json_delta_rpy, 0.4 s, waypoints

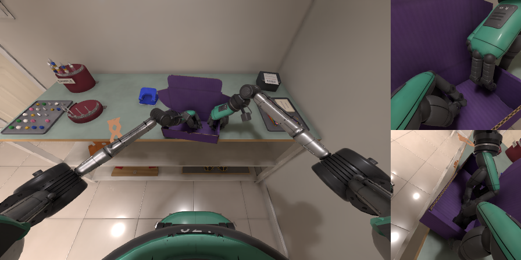R 517 -109 813, -1 -10 -100, 13 99 -10, 8, tips 15 39 123, 23 62 123, 6 62 123, -11 43 56, -22 42 51. L 533 -14 798, -10 -48 -87, -93 37 -10, 0, tips 15 -51 119, 27 -50 125, 5 -40 120, -10 -42 60, -22 -40 55. Base. Head 0 46. Camera 126 0 1302, 61 0 -79, 0 -100 0

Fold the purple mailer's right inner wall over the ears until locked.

{"right": {"position": {"x": 1.0, "y": 0.4, "z": 1.1}, "rotation": {"roll": 0.3, "pitch": 0.0, "yaw": -0.1}, "grip": 0.01, "thumb": {"thumb_x": 4.0, "thumb_y": 28.8, "thumb_z": -14.0}, "index": {"index_x": -1.6, "index_y": -11.8, "index_z": -4.0}, "middle": {"middle_x": -0.3, "middle_y": -9.1, "middle_z": -3.8}, "ring": {"ring_x": -0.1, "ring_y": -0.4, "ring_z": 0.2}, "little": {"little_x": 0.6, "little_y": -0.5, "little_z": 0.4}}, "left": {"position": {"x": -1.3, "y": -0.9, "z": -4.8}, "rotation": {"roll": 0.0, "pitch": 0.2, "yaw": -0.1}, "thumb": {"thumb_x": -1.3, "thumb_y": 5.7, "thumb_z": 2.1}, "index": {"index_x": 0.7, "index_y": -0.5, "index_z": 0.9}, "middle": {"middle_x": -3.0, "middle_y": -10.0, "middle_z": 6.0}, "ring": {"ring_x": -0.1, "ring_y": -0.1, "ring_z": -0.2}, "little": {"little_x": 0.1, "little_y": -0.2, "little_z": 0.0}}, "base": {"forward": -0.1, "left": -0.1, "turn_left": 0.0}, "head": {"pan": 0.0, "tilt": -0.1}}
